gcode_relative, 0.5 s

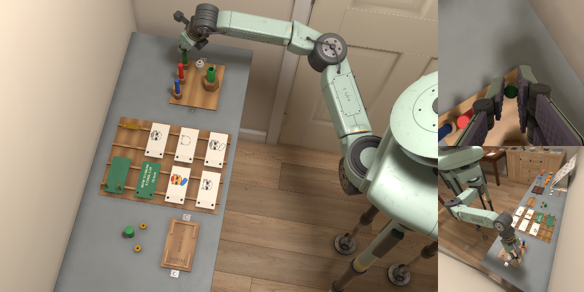R 902 -175 119, 40 -10 -91, -24 -97 0, 13. Base. Camera 313 731 1579, 20 -40 -90, -88 -47 2

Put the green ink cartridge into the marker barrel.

G91 G1 X-13.2 Y3.2 Z76.6 A0.0 B0.0 C0.0 S0.0
